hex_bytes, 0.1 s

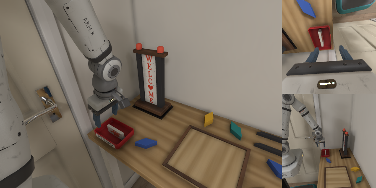R -158 372 439, -21 96 17, -63 0 -78, 70. Base. Camera 526, -5 54 84, 100 8 0

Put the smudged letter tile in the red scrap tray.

done
